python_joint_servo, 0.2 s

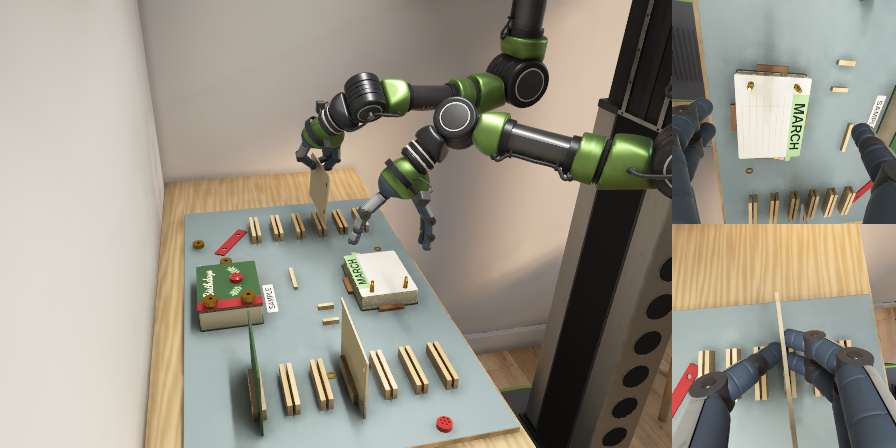R joints -6 -7 101 144 57 3, 490 -310 985, 0 -56 -83, -100 -1 0, 0, tips 0 -8 144, 12 6 146, -12 6 146. L joints -41 -11 107 145 60 49, 419 19 969, 16 1 -99, 99 -1 16, 120, tips 0 69 146, 12 -68 147, -12 -68 147. Torso joints 817. Base. Camera 726 867 1484, -21 -85 -48, -97 23 1
right.servo_j([-0.108, -0.114, 1.761, 2.511, 0.993, 0.050])
right.gripper.move(0.000)
right.move_thumb(0.000, -0.008, 0.144)
right.move_index(0.012, 0.006, 0.146)
right.move_middle(-0.012, 0.006, 0.146)
left.servo_j([-0.717, -0.194, 1.859, 2.528, 1.043, 0.852])
left.gripper.move(0.120)
left.move_thumb(0.000, 0.069, 0.146)
left.move_index(0.012, -0.068, 0.147)
left.move_middle(-0.012, -0.068, 0.147)
torso.move(0.817)
base.move(0.000, 0.000, 0.000)

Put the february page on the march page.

right.servo_j([-0.177, -0.097, 1.896, 2.518, 1.159, 0.013])
right.move_thumb(0.000, 0.009, 0.135)
right.move_index(0.012, -0.007, 0.139)
right.move_middle(-0.012, -0.008, 0.139)
left.servo_j([-0.718, -0.197, 1.862, 2.523, 1.036, 0.859])
left.move_index(0.012, -0.067, 0.147)
